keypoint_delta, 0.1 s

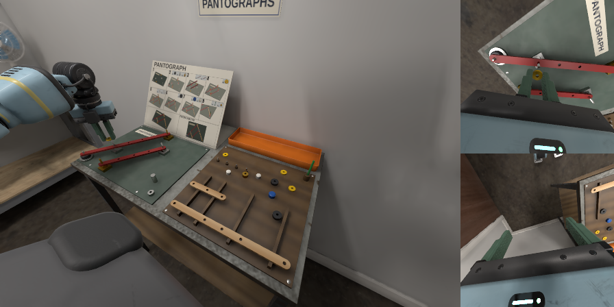R 301 186 5, 0 100 0, -83 0 57, 110. L -446 339 516, 0 100 -1, 95 0 32, 20. Base. Head 34 39. Camera 414, 0 63 78, 100 0 0

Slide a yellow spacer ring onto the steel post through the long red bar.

R500500500 L498507508481500494519500506 B500500500
